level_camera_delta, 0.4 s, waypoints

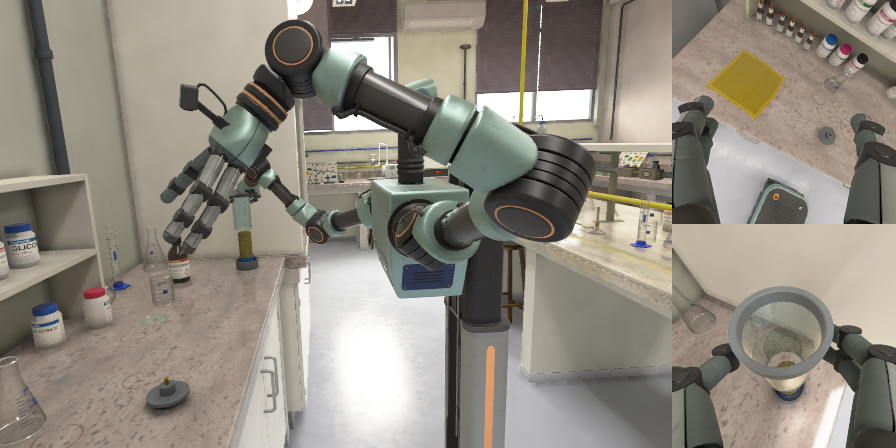R -392 204 1655, -45 56 69, 84 0 54, 66, tips 0 -44 145, 12 40 146, -12 40 146. L -195 72 488, -67 73 -14, -43 -21 88, 126, tips 0 75 145, 12 -74 147, -12 -74 147. Base. Camera 493, -1 19 98, 100 4 0

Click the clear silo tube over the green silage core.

R504582498499500498485t500541487i500465491m500466491 L500500500 B500500500
